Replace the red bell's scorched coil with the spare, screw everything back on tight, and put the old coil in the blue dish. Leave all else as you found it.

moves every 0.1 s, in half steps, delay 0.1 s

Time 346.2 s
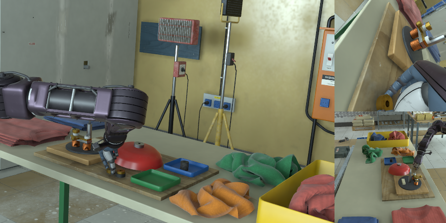C512 R463624590522597515445500583011t512521605i513552606m505537560r492534554l482533549e479556506

R498498499m500500497r500500498l500500498
R498492499r500500498
R496484503500496500500
R491472513500482500500t502516496m500500497r500500498l500501498
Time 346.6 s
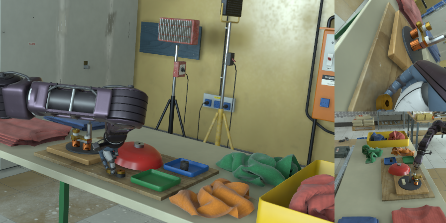C512 R463623590522597515445500583011t513521604i514552606m505537557r492534551l482533546e479556505

R480462528498466499500
R467452548498452499500
R454444564500444500500m500501498r500501498l500501498
R446440575500436500500
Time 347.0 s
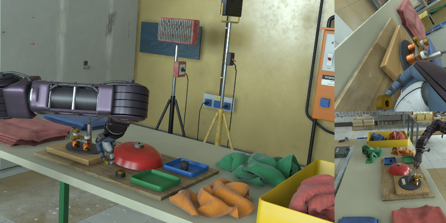C512 R459616596518597518428501570011t513521605i514552606m505537554r492534550l482534544e480553512

R443442581500434500500e497480612
R441444584502430501500e487482620
R440450581502430501500i501485495r499501499
R445464573501434503500
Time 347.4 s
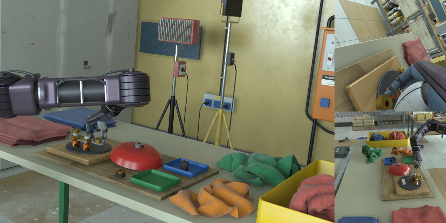C512 R446603614506597525403500523011t513521605i514552606m505538553r492535548l482535543e478548540

R456480560500440500500
R471500541500448500500
R483514523500456500500
R491514509502474501500
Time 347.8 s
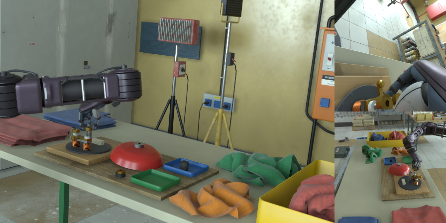C512 R438600625496597525401499486011t513522605i513553606m506538553r491535547l482535543e473550556

R496504503
R498498499501500498500
hold
R498500499
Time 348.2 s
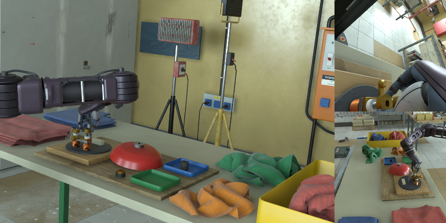C512 R438601626492596525403499474011t513522605i513553606m506538553r491535547l482535543e471552560

R498502499
R498504499
R498508499e499494502
R497510501e499498502
